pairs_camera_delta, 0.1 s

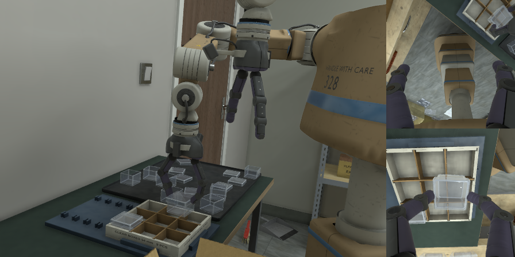R -28 157 861, -6 98 20, 88 15 -45, 48, tips 0 -32 145, 0 32 146. L 94 -11 672, -7 98 18, -24 -20 95, 126, tips 0 75 146, 0 -74 147. Base. Camera 422, 8 -98 -19

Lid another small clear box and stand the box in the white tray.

R: position x=-9 y=+10 z=-52 rotation rx=-0.2 ry=-2.5 rz=-0.2 grip=-15 thumb thumb_x=+0 thumb_y=+23 thumb_z=-7 index index_x=+0 index_y=-32 index_z=-10 | L: position x=+0 y=+0 z=+0 rotation rx=+0.1 ry=+0.0 rz=+0.0 | base forward=+0 left=+0 turn_left=+0.0
